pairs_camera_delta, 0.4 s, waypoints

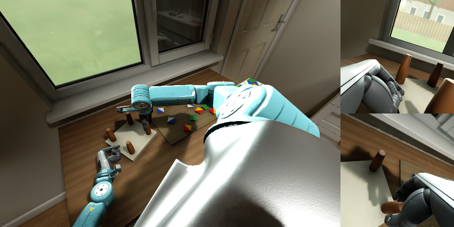R -115 61 657, 0 87 50, 1 -50 87, 35, tips 15 22 124, 21 72 125, 4 72 125. L -247 161 637, 33 -29 90, 89 43 -18, 0, tips 21 -44 80, 17 -50 125, 6 -43 74. Base. Head -57 47. Camera 1384, 0 -69 -73

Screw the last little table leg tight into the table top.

R: position x=+0 y=+1 z=+0 rotation rx=-0.3 ry=-35.0 rz=-36.9 grip=+1 thumb thumb_x=+0 thumb_y=+0 thumb_z=+0 index index_x=+0 index_y=+0 index_z=+0 middle middle_x=+0 middle_y=+0 middle_z=+0 | L: position x=-4 y=+10 z=+5 rotation rx=-1.2 ry=+0.0 rz=+0.0 thumb thumb_x=+1 thumb_y=-1 thumb_z=+0 index index_x=-3 index_y=-10 index_z=+1 middle middle_x=+0 middle_y=+0 middle_z=+0 | base forward=+0 left=+0 turn_left=+0.0
